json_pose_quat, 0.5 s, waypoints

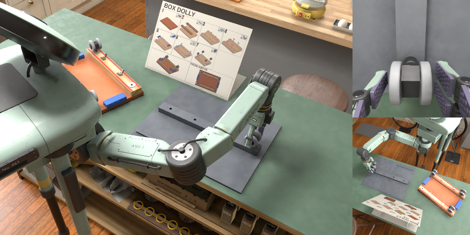R 712 -294 952, 0 0 -100, 96 28 0, 60. Base. Camera -90 -764 1894, 49 53 -69, 75 -66 2
{"arm": {"position": [0.712, -0.294, 0.952], "rotation": [0.000, -0.600, -0.800, -0.002], "gripper": 0.060}, "base": [0.000, 0.000, 0.000]}

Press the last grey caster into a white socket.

{"arm": {"rotation": [-0.001, -0.602, -0.798, 0.000], "gripper": 0.027}, "base": [-0.001, 0.000, 0.000]}
